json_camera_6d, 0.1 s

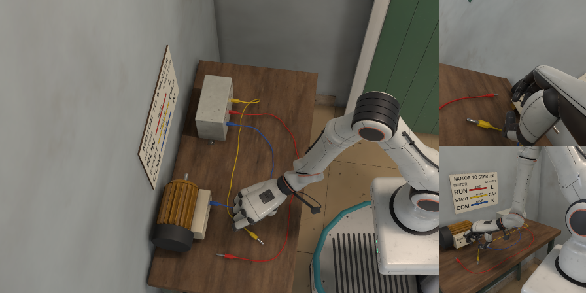R 81 256 1851, -37 51 78, -79 26 -55, 13, tips 24 42 155, 25 91 157, 9 61 105, -14 57 94, -31 55 85. Base. Camera 1848, -6 -45 -89
{"arm": {"position": [0.081, 0.256, 1.851], "rotation": [0.487, 0.816, -0.312, -0.793, 0.264, -0.550], "gripper": 0.013, "thumb": [0.024, 0.042, 0.155], "index": [0.025, 0.091, 0.157], "middle": [0.009, 0.061, 0.105], "ring": [-0.014, 0.057, 0.094], "little": [-0.031, 0.055, 0.085]}, "base": [0.000, 0.000, 0.000]}

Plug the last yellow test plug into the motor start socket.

{"arm": {"position": [0.083, 0.264, 1.865], "rotation": [0.665, 0.696, -0.271, -0.699, 0.453, -0.553], "gripper": 0.013, "thumb": [0.024, 0.043, 0.155], "index": [0.025, 0.091, 0.157], "middle": [0.009, 0.062, 0.105], "ring": [-0.014, 0.057, 0.094], "little": [-0.030, 0.056, 0.084]}, "base": [0.000, 0.000, 0.000]}
